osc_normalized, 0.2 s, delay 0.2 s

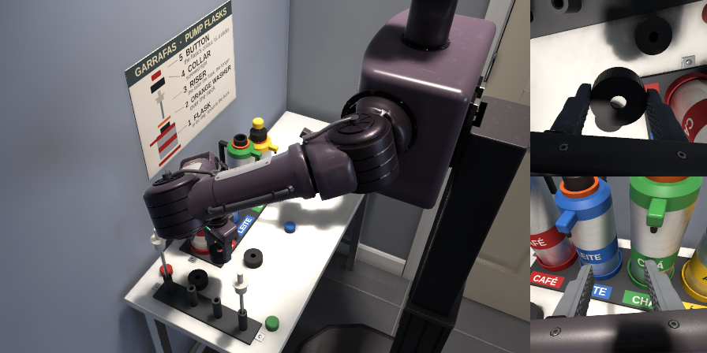R 411 -154 185, 83 27 -49, 30 -95 0, 50. L 418 146 143, 0 0 -100, 96 -28 0, 54. Base. Camera -57 784 1111, 35 -66 -67, -88 -47 0

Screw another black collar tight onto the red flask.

[0.025, 0.218, 0.076, -0.003, 0.000, -0.061, 0.08, 0.070, -0.060, 0.250, -0.005, -0.007, 0.206, 0.20, 0.000, 0.000, 0.000]
